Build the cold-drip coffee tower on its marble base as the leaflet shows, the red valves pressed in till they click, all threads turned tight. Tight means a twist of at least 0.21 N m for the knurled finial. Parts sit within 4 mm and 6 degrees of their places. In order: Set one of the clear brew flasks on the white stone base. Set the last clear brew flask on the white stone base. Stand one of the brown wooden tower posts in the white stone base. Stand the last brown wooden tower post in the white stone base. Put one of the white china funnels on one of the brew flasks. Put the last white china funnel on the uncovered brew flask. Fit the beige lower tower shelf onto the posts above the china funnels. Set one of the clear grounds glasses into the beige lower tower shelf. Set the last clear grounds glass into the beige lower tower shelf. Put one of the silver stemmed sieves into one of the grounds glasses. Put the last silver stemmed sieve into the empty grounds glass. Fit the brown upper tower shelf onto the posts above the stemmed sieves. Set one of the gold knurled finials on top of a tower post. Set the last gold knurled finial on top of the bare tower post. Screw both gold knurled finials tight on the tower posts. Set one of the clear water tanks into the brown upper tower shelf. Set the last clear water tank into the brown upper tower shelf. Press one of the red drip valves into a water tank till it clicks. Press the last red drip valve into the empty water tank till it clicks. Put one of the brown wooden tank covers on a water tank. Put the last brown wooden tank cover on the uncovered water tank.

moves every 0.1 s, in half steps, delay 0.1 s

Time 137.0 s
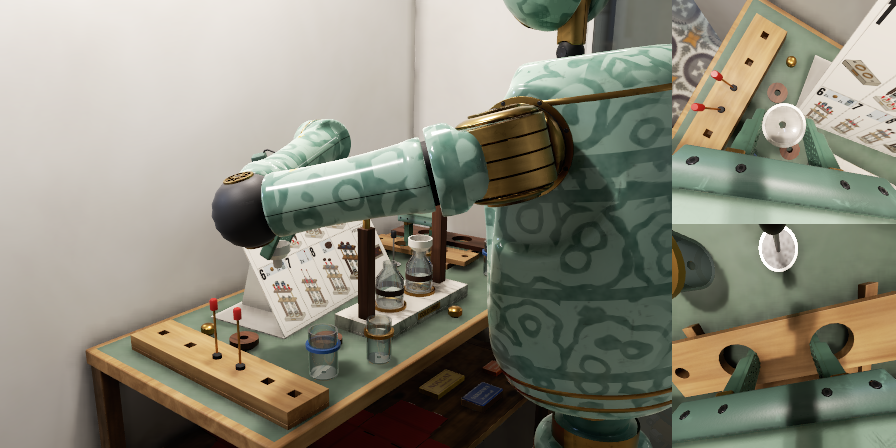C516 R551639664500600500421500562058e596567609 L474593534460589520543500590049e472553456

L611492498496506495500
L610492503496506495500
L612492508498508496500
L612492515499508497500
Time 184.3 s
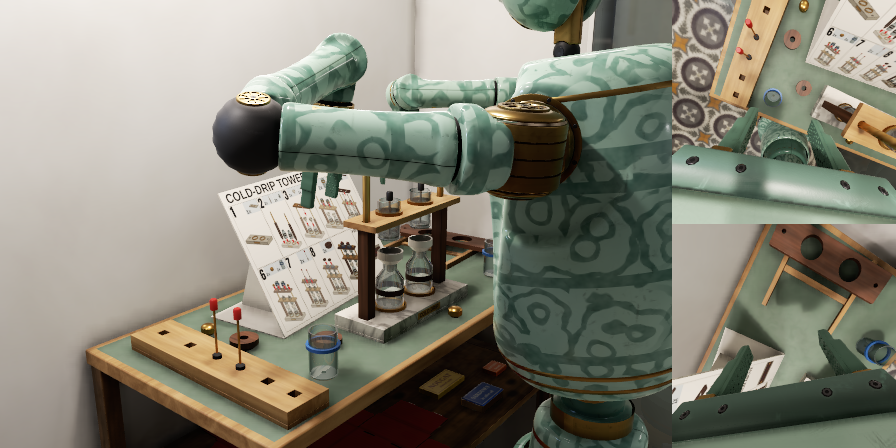C516 R539591655500598521600500502085e611538633 L492567517485599508550500586065e475529446

R553556563490536503500
R555556560490536503500
R559554558490538503500
R563556559492538504500
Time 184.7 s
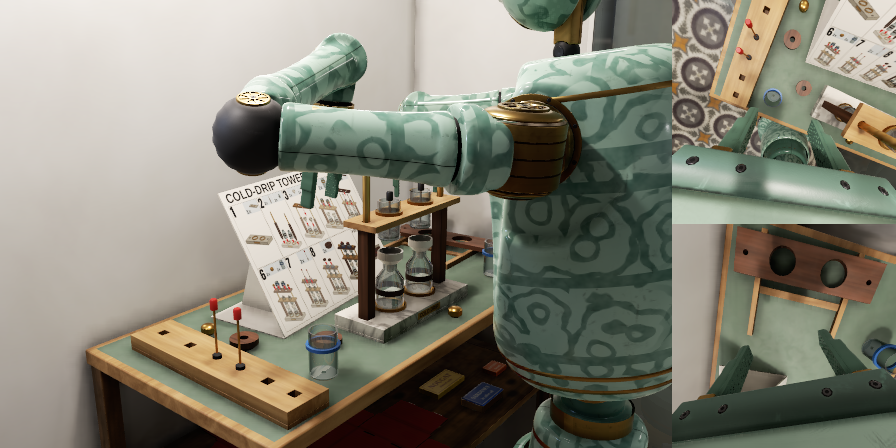C516 R549604668503599512597500476085e614542633 L492567517485599508550500586065e475529446

R566558558491536506500
R565558557491534506500
R557554551494532505500
R547550541494528505500
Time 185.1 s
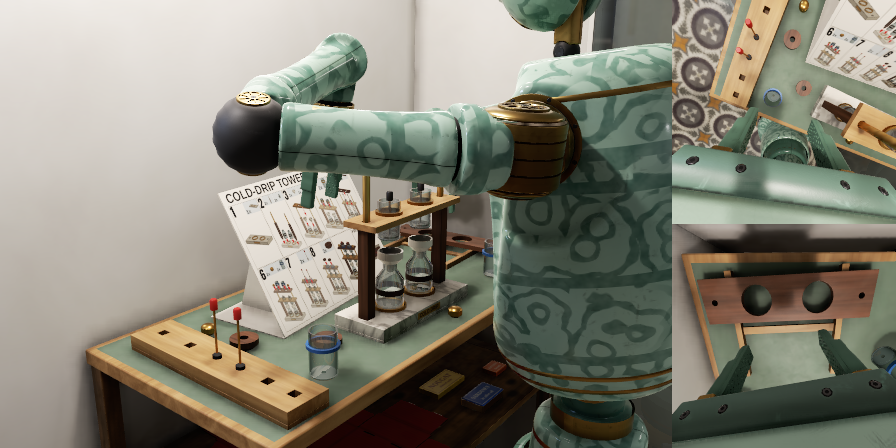C516 R563616681502600504587500451085e615546632 L492567517485599508550500586065e475529446

R532538527496518505500
R516526515499508502500
R506512505502504501500
hold
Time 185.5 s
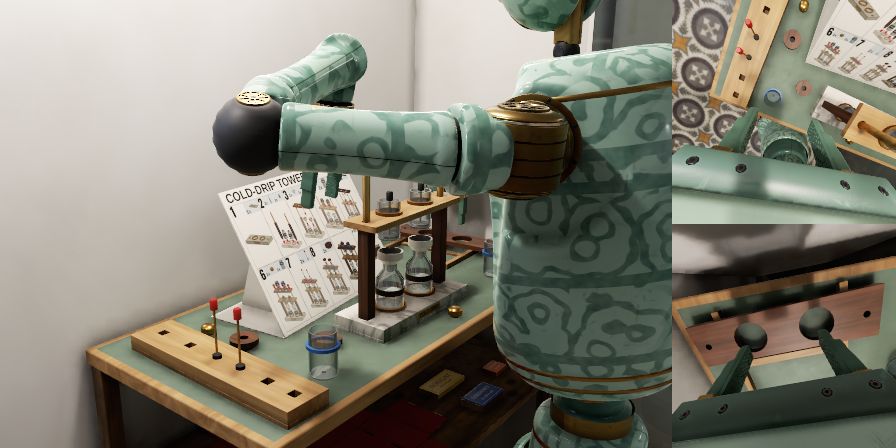C516 R570625687500600500579500439085e612551631 L492567518485599508550500586065e475529446

hold
hold
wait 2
R500498500
R499498502
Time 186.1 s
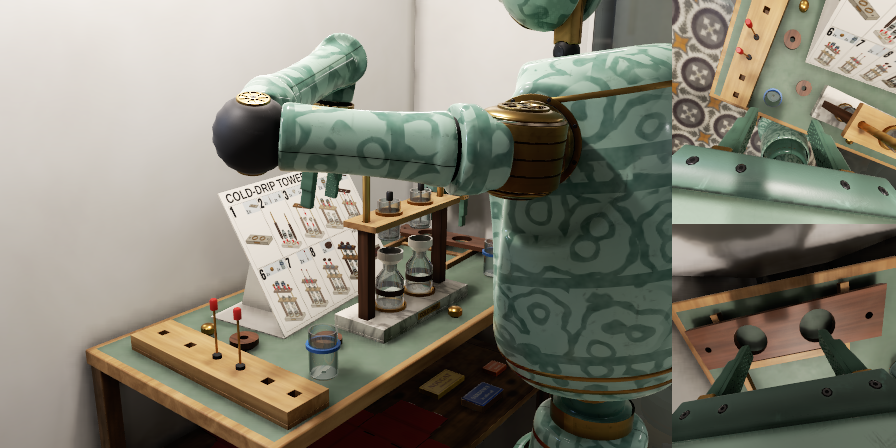C516 R570625687500600500579501438085e613551631 L492567517485599508550500586065e475529446

hold
hold
hold
R501510498
R500524497498498499500
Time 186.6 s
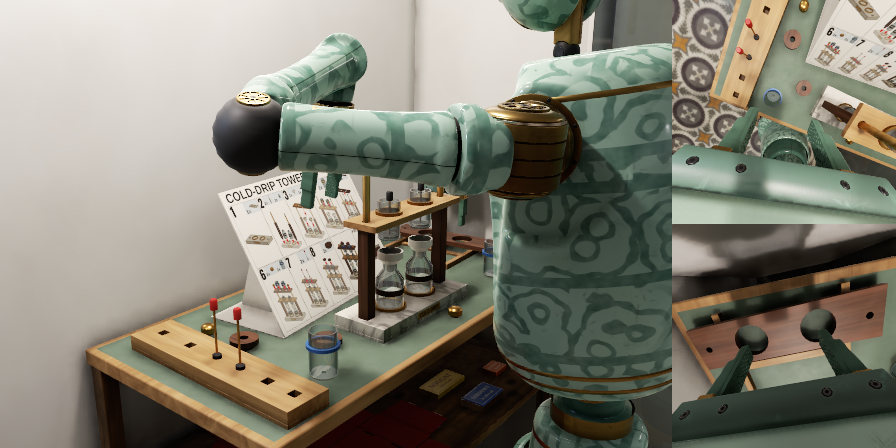C516 R570625687499600501579501438085e612551631 L492567517485599508550500586065e475529446

R498542499
R498554499
R500548500
R503536500
